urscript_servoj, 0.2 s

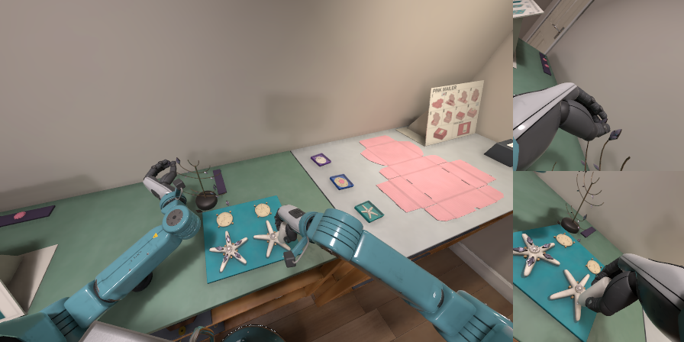R joints 41 26 -59 126 21 -84 43, 403 -23 90, 0 7 -100, 87 49 4, 21, tips 15 28 124, 22 64 126, 4 63 124. L joints 9 30 -25 119 -60 -83 165, 508 364 205, 99 16 0, 16 -99 0, 7, tips 15 -34 125, 22 -56 125, 4 -57 125. Torso joints 292. Base. Head 10 44. Camera 155 14 571, 71 13 -70, 18 -98 0
servoj([0.7120, 0.4506, -1.0314, 2.2042, 0.3650, -1.4693, 0.7518]) # right
rq_move(201) # right
set_thumb([0.015, 0.028, 0.124]) # right
set_index([0.022, 0.064, 0.126]) # right
set_middle([0.004, 0.063, 0.124]) # right
servoj([0.1619, 0.5233, -0.4440, 2.0811, -1.0404, -1.4411, 2.8847]) # left
rq_move(235) # left
set_thumb([0.015, -0.034, 0.125]) # left
set_index([0.022, -0.056, 0.125]) # left
set_middle([0.004, -0.057, 0.125]) # left
set_torso([0.292])
set_base([0.000, 0.000, 0.0000])
set_head([0.1762, 0.7690])

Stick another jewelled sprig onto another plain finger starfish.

servoj([0.7325, 0.4451, -1.0161, 2.2241, 0.3891, -1.5056, 0.7535]) # right
rq_move(241) # right
set_thumb([0.016, 0.036, 0.122]) # right
set_index([0.021, 0.058, 0.124]) # right
set_middle([0.004, 0.062, 0.125]) # right
servoj([0.1273, 0.5310, -0.4443, 2.1266, -1.0552, -1.4544, 2.8746]) # left
rq_move(243) # left
set_thumb([0.015, -0.035, 0.124]) # left
set_index([0.021, -0.054, 0.125]) # left
set_middle([0.004, -0.056, 0.125]) # left
